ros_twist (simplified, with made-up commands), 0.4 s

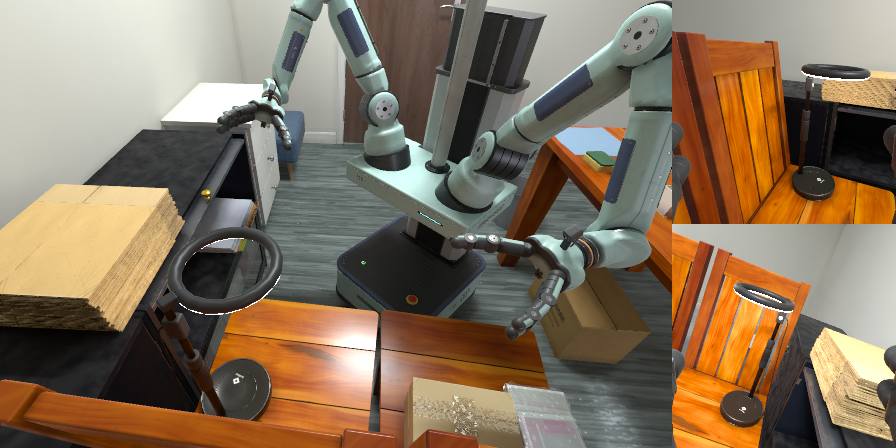R 539 -258 946, 73 68 -7, 67 -68 30, 152, tips 0 -92 177, 15 90 178, -15 90 178. L 504 432 910, 90 -44 -8, -43 -90 11, 152, tips 0 92 177, 15 -91 178, -15 -91 178. Camera 970 534 1372, -52 -55 -65, -74 68 1

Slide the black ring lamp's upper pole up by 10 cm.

right_twist: {linear: {x: 0.000, y: 0.000, z: -0.012}, angular: {x: 0.00, y: 0.00, z: 0.00}}
right_gripper: {position: 0.152}
right_thumb: {thumb_x: 0.000, thumb_y: 0.000, thumb_z: 0.000}
right_index: {index_x: 0.000, index_y: 0.000, index_z: 0.000}
right_middle: {middle_x: 0.000, middle_y: 0.000, middle_z: 0.000}
left_twist: {linear: {x: 0.000, y: 0.000, z: -0.013}, angular: {x: 0.00, y: 0.00, z: 0.00}}
left_gripper: {position: 0.152}
left_thumb: {thumb_x: 0.000, thumb_y: 0.000, thumb_z: 0.000}
left_index: {index_x: 0.000, index_y: 0.000, index_z: 0.000}
left_middle: {middle_x: 0.000, middle_y: 0.000, middle_z: 0.000}
